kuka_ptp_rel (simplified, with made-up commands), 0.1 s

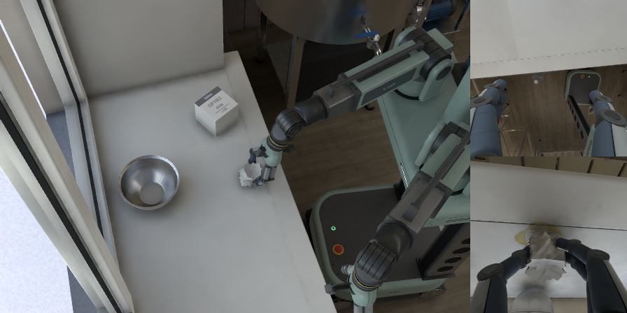R joints -25 92 73 -4 -70 -81, 586 61 1014, 37 10 -93, -28 96 -1, 36, tips 0 -31 146, 12 19 147, -12 24 147. L joints 44 116 177 0 -115 46, 439 545 1237, 0 0 -100, 0 -100 0, 126, tips 0 75 145, 12 -74 147, -12 -74 147. Torso joints 715. Camera 764 910 2535, -7 -52 -85, -99 13 0

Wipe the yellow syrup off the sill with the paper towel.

R: PTP_REL {A1 0.66, A2 0.00, A3 -5.8, A4 0.27, A5 0.05, A6 -0.71}
R: GRIP(20.0)
R: SET_thumb({thumb_x 0.0, thumb_y -0.7, thumb_z 1.0})
R: SET_index({index_x 0.0, index_y 1.0, index_z 0.9})
R: SET_middle({middle_x 0.0, middle_y 0.8, middle_z 0.9})
